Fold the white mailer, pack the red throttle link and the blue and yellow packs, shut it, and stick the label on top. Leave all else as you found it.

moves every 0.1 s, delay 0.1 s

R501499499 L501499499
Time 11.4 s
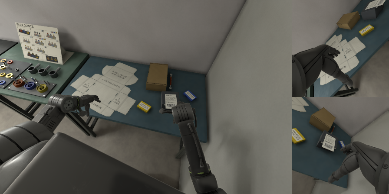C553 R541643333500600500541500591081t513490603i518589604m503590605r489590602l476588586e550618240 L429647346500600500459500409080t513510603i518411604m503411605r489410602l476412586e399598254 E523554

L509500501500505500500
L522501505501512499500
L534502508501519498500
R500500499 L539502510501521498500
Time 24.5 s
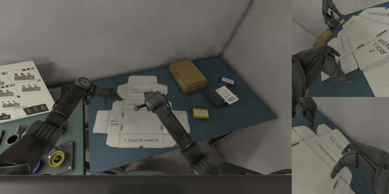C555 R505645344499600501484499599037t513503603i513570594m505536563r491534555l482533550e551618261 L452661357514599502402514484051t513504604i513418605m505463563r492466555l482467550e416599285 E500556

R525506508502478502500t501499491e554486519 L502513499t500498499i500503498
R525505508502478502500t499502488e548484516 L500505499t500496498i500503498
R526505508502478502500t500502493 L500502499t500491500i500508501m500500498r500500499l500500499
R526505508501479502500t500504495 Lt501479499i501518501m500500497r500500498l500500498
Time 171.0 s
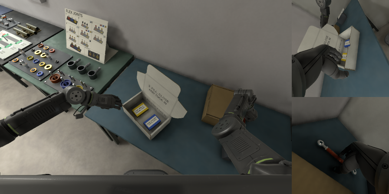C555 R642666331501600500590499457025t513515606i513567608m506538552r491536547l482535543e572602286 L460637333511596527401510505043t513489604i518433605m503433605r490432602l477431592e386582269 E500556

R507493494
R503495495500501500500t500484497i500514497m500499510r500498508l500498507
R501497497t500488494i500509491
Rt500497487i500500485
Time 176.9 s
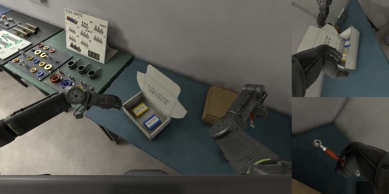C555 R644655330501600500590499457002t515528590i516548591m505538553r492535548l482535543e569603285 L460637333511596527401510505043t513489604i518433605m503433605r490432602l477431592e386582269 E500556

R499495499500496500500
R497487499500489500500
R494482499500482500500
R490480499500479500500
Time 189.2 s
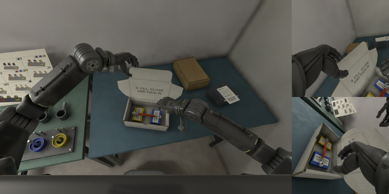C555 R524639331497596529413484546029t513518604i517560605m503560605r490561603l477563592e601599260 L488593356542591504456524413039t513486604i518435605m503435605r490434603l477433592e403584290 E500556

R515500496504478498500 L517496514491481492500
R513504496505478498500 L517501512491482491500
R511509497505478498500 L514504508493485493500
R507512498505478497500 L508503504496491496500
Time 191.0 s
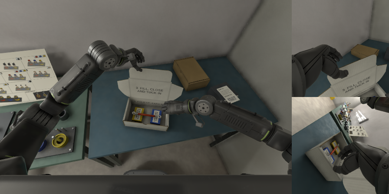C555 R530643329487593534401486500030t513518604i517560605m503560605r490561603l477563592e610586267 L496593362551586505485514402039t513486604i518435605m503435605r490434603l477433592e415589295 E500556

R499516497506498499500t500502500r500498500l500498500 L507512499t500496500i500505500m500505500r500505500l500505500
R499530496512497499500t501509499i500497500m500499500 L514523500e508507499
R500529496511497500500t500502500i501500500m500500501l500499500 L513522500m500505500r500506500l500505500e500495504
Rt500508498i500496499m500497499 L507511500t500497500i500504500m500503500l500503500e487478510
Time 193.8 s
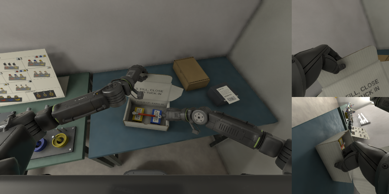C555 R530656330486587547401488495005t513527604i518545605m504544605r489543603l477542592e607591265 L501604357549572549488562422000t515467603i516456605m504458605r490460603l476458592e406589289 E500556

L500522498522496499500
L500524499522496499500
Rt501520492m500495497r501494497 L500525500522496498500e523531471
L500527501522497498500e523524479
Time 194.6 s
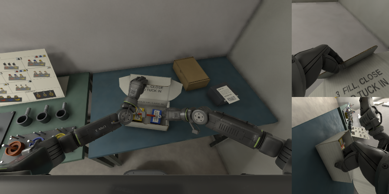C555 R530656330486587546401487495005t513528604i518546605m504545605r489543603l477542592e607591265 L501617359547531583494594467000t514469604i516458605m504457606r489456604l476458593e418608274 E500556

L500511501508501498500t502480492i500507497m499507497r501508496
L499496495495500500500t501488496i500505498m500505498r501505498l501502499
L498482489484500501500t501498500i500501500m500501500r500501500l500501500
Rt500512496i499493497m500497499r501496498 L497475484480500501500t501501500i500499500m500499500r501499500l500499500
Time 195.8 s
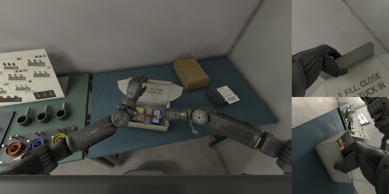C555 R530655329486588546401487495018t513521605i518553605m504552605r490550602l477550592e607591264 L500611350546544577493588454030t513482605i517437605m504442605r490441603l476440592e413608268 E500556

R499468501490503500500t500498500l501508500 L488486476
R500463501488503500500m500503500l500506500 L484483473r500499500l500498500
R499473500491502500500 L488488480
R499488499
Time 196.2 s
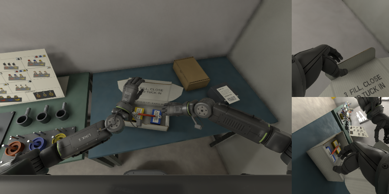C555 R530645330487592536401487499030t513517605i518560605m503561605r489561603l477561592e609588266 L496606343546544577493588454031t513482605i517438605m504439606r490438602l477437592e408607264 E500556

hold
hold
hold
R500499499
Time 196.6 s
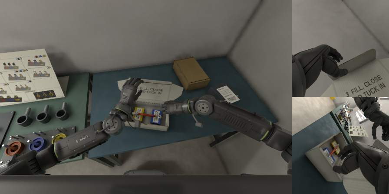C555 R530643330487593534401487500030t513518605i518560605m503561605r489561603l477563592e610587267 L495606342546544577493588454031t513482605i517439605m504439606r490439602l477437592e406606262 E500556

Ri500501500m500501500r500501500l500501500 L498499499499500500500t500502500i500499501m500499500r500498500l500498500
R502493500497505502500t500496500i500505500m500505500r500505500l500505500 L487496500494501499500t500504500i500496501m500496500r500496500l500495500e486489503
R505485502494511505500 L473492501487502499500t500504500i500496500r500496500l500496500e471477504
R508480503491515507500 L464490504482502498500e462466506
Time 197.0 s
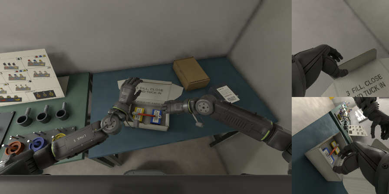C555 R531642330487594532401485503035t513516605i518563605m503564605r489564603l477566592e610586267 L493605342547547575493586450036t513485605i517436606m504436606r490436602l477434592e405605263 E500556

R511480503490517508500 L462491508480503498500e462461509
R514481503489517508500 L464493514479503498500e466458512
R515482503489517508500 L467496517479503498500m500500499e471458514
R516482504490517508500 L469498519479502498500e476458515
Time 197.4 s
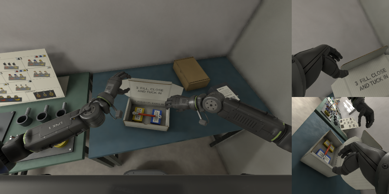C555 R535635331484596523406478526039t513514605i518565605m503566605r489566603l477567592e614583264 L480603346551563559492571430039t513486605i517434605m504435606r490434602l477433592e392592266 E500556

R516484504490517507500 L471500520479502497500
R516483503490517508500 L473502520479502497500
R516484503490517508500 L475504520479502497500
R517484504490517508500 L477506520479503498500
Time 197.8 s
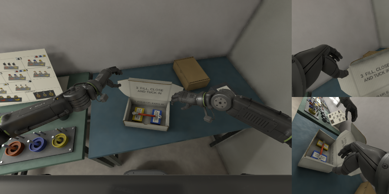C555 R541629332478596515417473548039t513514605i518565605m503566605r489566603l477567592e617579261 L470604353554574539492551414039t513487605i517434605m504435605r490434602l477433592e384578271 E500556

R516484505490517508500 L479509520479503498500
R516484505489517508500 L481511520479503498500
R516484505489517508500 L483513519479502498500
R516485505489517507500 L485515517479502498500
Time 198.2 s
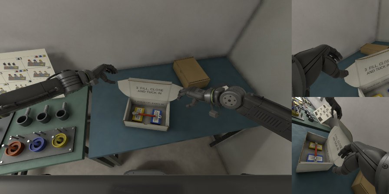C555 R546623334471595508432473568039t513514605i518565605m503566605r489566603l477567592e620574258 L463608360557580516489527404039t513487605i517434605m504435605r490434602l477433592e382565278 E500556

R516485506490517507500 L487517516479502498500
R516485507490517508500 L492518514479501498500
R515486509490517508500 L497519511480502498500
R514486511490517508500 L502515505485502498500
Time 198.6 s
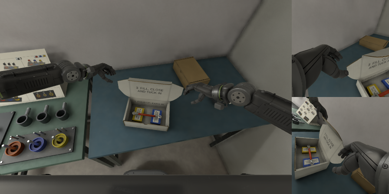C555 R552618336462593503451478584039t513514605i518565605m503566605r489566603l477567592e622570256 L459615365559580494487502401039t513487605i517434605m504435605r490434602l477433592e386554288 E500556

R512487513490517508500
R510489515490517507500 L501502498497500500500
R507492517490517508500 L500499498
R503496519490517508500
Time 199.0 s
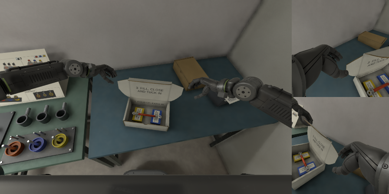C555 R556614341454589500472486595039t513514605i518565605m503566605r489566603l477567592e623568256 L459618366560579485486492401039t513487605i517434605m504435605r490434602l477433592e390555292 E500556

R499500520490517508500
R495504519490517507500
R493508517490517507500
R491511513490517507500
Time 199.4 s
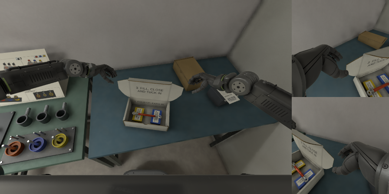C555 R555614348445583499494497600039t513514605i518565605m503566605r489566603l477567592e620573260 L459618366560579485486491401039t513487605i517434605m504435605r490434602l477433592e390555292 E500556

R489512509490517508500
R491510504493513506500
hold
hold
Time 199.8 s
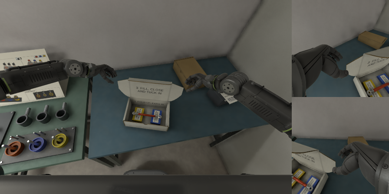C555 R552618352438578501512508599039t513514605i518565605m503566605r489566603l477567592e616579263 L459618366560579485486492401039t513487605i517434605m504435605r490434602l477433592e390555292 E500556

hold
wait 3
L501499498
hold
hold
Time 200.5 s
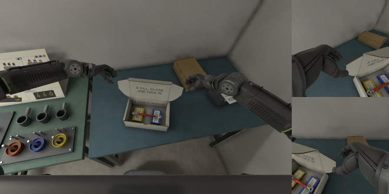C555 R552618352438578502513508599039t513514605i518565605m503566605r489566603l477567592e616580263 L460618365560579485486491401039t513487605i517434605m504435605r490434602l477433592e390555292 E500556

L500499499
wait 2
R490512500499501500500t500506500i500495500m500495500r500495500l500497500 L510512497t500495500i500504500m500504500r500505500l500503500
R480524500499502500500t500507500r500494500 L519524495499500500500i500505500l500504500
R476530500499502500500t500506500i500495500m500495500r500494500l500497500 L524530494t500495500i500505500m500504500r500505500l500504500
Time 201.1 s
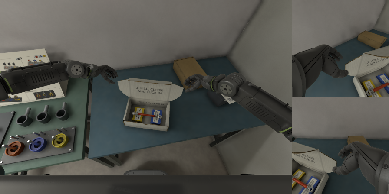C555 R550620352438578502513508599034t513517605i518563605m503563605r489563603l477566592e615580264 L461620365560579485486491401035t513484605i517436605m504437605r490437602l477434592e390555292 E500556

R479526500t500505500i500494500m500495500r500494500l500496500 L521526495t500495500i500505500m500504500r500505500l500504500
R485518500t500505500i500494500m500495500r500494500 L515518496t500496500i500505500m500504500r500505500l500504500
R490511499t500505500i500494500m500495500r500494499l500496500 L509511496500500500500t500496500i500505500m500504500r500505500l500504500
R495505498t500505500i500494500m500495500r500494499l500496500 L504505497t500495500i500505500m500504500r500505500l500505500
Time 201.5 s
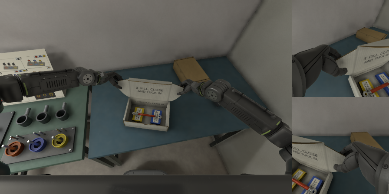C555 R543629353438578502515509598020t513523605i518556606m504557605r489555603l477562592e609588265 L468629364560579484486490401024t513479605i517443605m504442605r490443602l477439592e395559296 E500556

Rt500505500i500494500m500495500r500494500l500495500 Lt500495500i500505500m500504500r500505500l500505500
Rt500505500i500494500m500495500l500495500 Lt500495500i500505500m500504500r500505500l500505500
Rt500505500i500494500m500495500r500495500l500494500 Lt500495500i500505500m500504500r500505500l500505500
Rt500506500i500494500m500495500r500494500l500494500 L501499499t500495500i500505500m500504500r500505500l500505500
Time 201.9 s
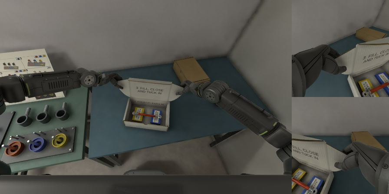C555 R542630353438578502515509598007t513529605i518549606m504550605r489549602l477555592e608589265 L469630363560578484486490401013t513473605i517449605m504447605r490449602l477446592e396560297 E500556

R500499499499501500500t500506500i500494500m500494500r500494500l500494500 Lt500495500i500506500m500504500r500506500l500506500
R500499498500503500500t500505499i499497499m500494499l500494500 L500499498500497500500t500495500i500506500m500504500r500506500l500506500
R499499496500505499500t500505498i499496498m500499499r501498499l500492500 L500499496500495500500t500494500i500506500m500504501l500506500
R498499494501510499500t501512496i499494498m500500499r501497499l501492500e497506495 L501499492501491500500t500499499m500504500r500501499
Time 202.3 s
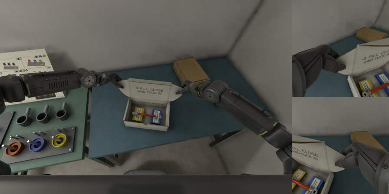C555 R542630352438578503517509598000t513532606i518544606m503544605r489543603l476548592e608589265 L469630363560578485488490401002t513469605i517455606m504452605r490456603l477453592e396559297 E500556

R497499492501514499500t502519493i499492497m500499499 L502499490501487500500i500502499m500505500
R496499491501518500500t502521492m500497499 L502499489502482500500t500491498i500504499m500501499r500502499l500505500
R495499490502520500500t503520492r500496498 L502498489502478500500t502484495i500505498m500501498r500501500
R494499489502522500500t503519492i500492497 L501498489503476500500t503478493i499508497m500502498r500502499
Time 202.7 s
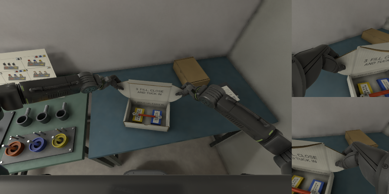C555 R542630350440579515534508594000t512533605i517543606m503544605r489544603l477541592e607592262 L469630361561579496505491400000t512469605i518457606m504455605r489455602l477458592e393563293 E500556

R494499489502523500500 L502498488503476500500t504480492i499510496m500504498r501504498
R493499489502522500500m500498498r501496498 L503498488503477499500r501506498
R492499489503521500500 L505499487503479499500t504482493i499512495r501506498
R490499488506520500500 L507499486505480498500e507521494
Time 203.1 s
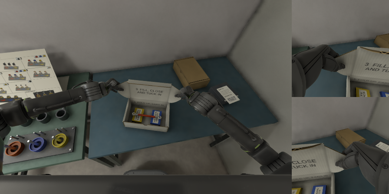C555 R541630347447579532558506581000t512533605i518543606m503544604r489544603l477541592e601601257 L469630358559579516533495406000t511466605i519456606m504454605r489454603l477460592e392574286 E500556

R487500488508519500500 L510500485507481497500t504482493
R485500488511518501500e468523485 L513500484510482496500
R483500488512518501500t504518493i499490496r501499500e463523483 L514500483511482496500
R480501488512519501500e451526478 L517501483511481496500
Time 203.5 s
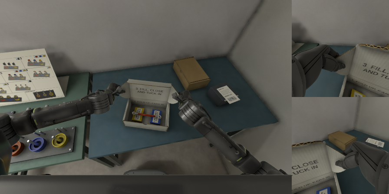C555 R537629344457574551575499566000t513534605i518545606m503544604r489541601l477541592e591610252 L472629354555575537554502416000t513465605i519454607m504456604r490458602l477460592e394582283 E500556

R478503488511520501500e437527473 L519502484510480496500e529537493
R478504489510519501500t501517493m500500501r500499499e436522472 L519504484510482496500e532540488
R480506488510516501500e448514476 L517506483510485496500t500484494i497517494m500501500e531539482
R484509486511511501500 L513509481511489496500e524534475
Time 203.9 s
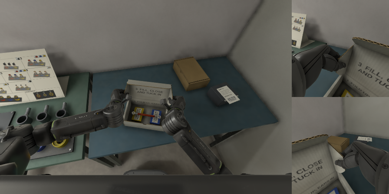C555 R532630341471566569589492545000t515535604i517548607m503544604r490541601l477541592e572618243 L476630349547566559573508432000t516464605i519450607m504456604r490459601l477460592e403594280 E500556

R487512483513506500500t498515494 L509512480511494496500e517529471
R491515483513502500500t497514494m501498498 L505515480511497497500t498487494m500505498e511524468
R492517483512500500500 L504517481511500498500e508520468
R493518484510499500500 L503519483509501498500e507516469
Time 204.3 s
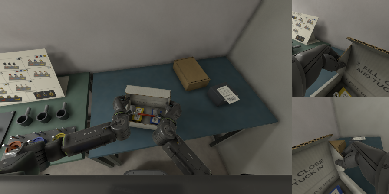C555 R529633336480554581593485534000t515536604i517549607m504545605r490541601l477541592e564620236 L477633344543554572580515442000t515463604i517448608m503453606r490459601l477460592e409605271 E500556

R494519486508498499500t497513495m500496499r500501501e499499485 L503519485508502499500t498488495e507513472
R495519489506497499500e496499485 L502519488506502499500e505510476
R497518491505497499500e497499487 L501519490505503500500e504508481
R498517494504496499500e502499491 L500517493504504500500e501505485
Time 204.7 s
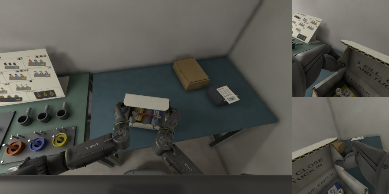C555 R529638332481545587593479531000t514535604i517550607m504545605r490542602l477541592e564620231 L477638340543545578580520444000t514464604i517448608m503454605r490459601l477460592e411610261 E500556

R499516495503495499500 L500516495503505501500e499503488
R499512498501495499500 L501512498t498488495
L502508499
hold
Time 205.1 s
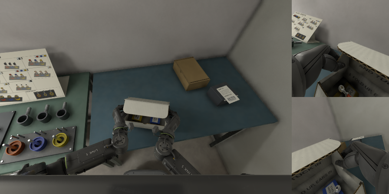C555 R529641330479540589591476533000t514535604i518549607m504545605r490542602l477541592e565619228 L476641338546540579578524443000t514464604i517449608m503454605r490459601l477460592e412611256 E500556

Rt497514494i499484494r500499499
hold
Rt497513494m500497498 Lt498491497i499515495m501503498
Rt497512495i499485494r500501500 Lt499497499i500505499m500501499
Rt497511496i499485495 Lt500501500i500499500m500499500r500499500l500499500
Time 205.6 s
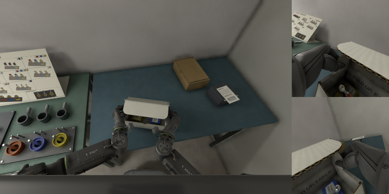C555 R529642330479540589591476533000t513534604i518549607m503545605r490541601l477541592e565619228 L476642337546541579578524443000t514465604i517449607m503454605r490459601l477460592e411611256 E500556

Ri499486495m500498499 Li500499500m500499500r500498500l500498500
Rt496511496r500501501 Lt500501500i500498500m500498500r500497500l500497500
Rm500499500 Lt500502500i500496501m500497500r500497500l500497500
Lt499506500i499494499m500494500r500493500l500493500
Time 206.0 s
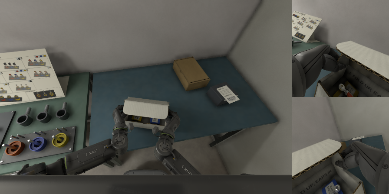C555 R529642330478541589591476533000t513534604i518549607m503544604r490542602l477541592e565619228 L476642337546541579578523442005t514467605i517447608m503452605r490457601l477458592e411611256 E500556

Rt497511496 Lt499512499i500491497m500490500r500487501l500486500
Lt499512500i500491496m500490500r500490501l499485500
Li501494495r500491501
Li501498497m500498500l500494500
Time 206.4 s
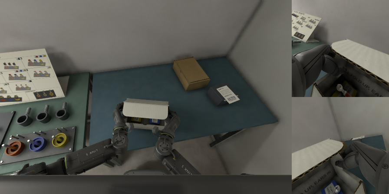C555 R528642330478541589591476534000t513533605i518547607m503544604r490542602l477541592e565619228 L476642337547542578578523441026t513478604i517437605m503442605r490445602l477443592e411611255 E500556

Li501503500
Li500505502
hold
Li500504501
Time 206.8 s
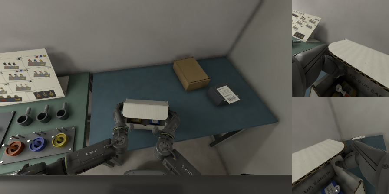C555 R528642330478541588591477534000t513533605i518547607m503544604r490542602l477541592e565619228 L476642337547542578577523441028t513480605i518438604m503441605r490441602l477439592e411611256 E500556

Li500504501
L500499497i500504501e501501492
L495494488i500505500e497501478
L489489478t500503500i500502500m500497500r500496500l500497500e491499467
L484485476t500508500i500494500m500492500r500491500l500491500e484494470
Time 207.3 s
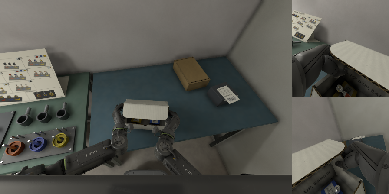C555 R528642330477541588591477534000t513533605i518547607m503544604r490542602l477541592e565619228 L476642336547542578578523441028t513481605i518440606m503441605r490441602l477439592e411611252 E500556

L481484481499501501500t500513500i500486500m500487500r500489500l500486499e480490480
L481484490496502504500t500517500i500482499m500484500r500486500l500487498e478487492
L482486497492502507500t500514500i500485499m500486500r500486500l500491498e477485500
L483487501489503511500
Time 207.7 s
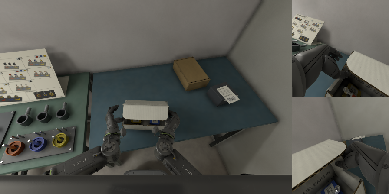C555 R528642330477541588591477534000t513532605i518546607m503544604r490542602l477541592e565619228 L469637329547545576576523440053t513493605i518428606m503427605r490429602l477425591e404608245 E500556

L484487503486504513500l500496499
L486487504485506514500t500501500
L489487504485506513500
L493486504487507511500
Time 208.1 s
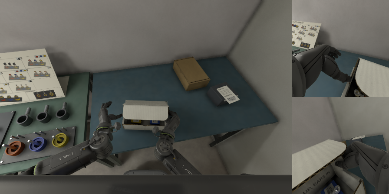C555 R528642330477541588591477534000t513532605i518546607m503544604r490542602l477541592e565619228 L463633330542563566570524432070t513502605i518419605m503419605r490419602l477420590e397602248 E500556

L496486503488508509500l499498499
L499485504491511507500
L501483506493513506500
L502482508494516504500
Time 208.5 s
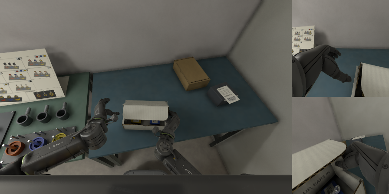C555 R528642330477541588591477534000t513532605i518546607m503544604r490542602l477541592e565619228 L461628331539577551559521422070t513502605i518419605m503419605r490419602l477420590e392597253 E500556

L504481508494518503500
L505482508495520503500
L507483507495521503500
L508486506495521504500
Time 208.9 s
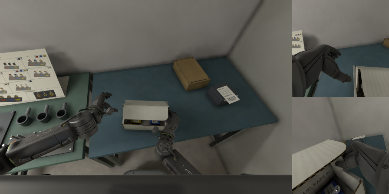C555 R528642330477541588591477534000t513532605i518546607m503544604r490542602l477541592e565619228 L462622333545582536540517410070t513502605i518419605m503419605r490419602l477421590e386589259 E500556

L510489505495520504500e492478517
L517492503496520505500e498486519
L525495500497520506500e505494523
L535497498497520507500
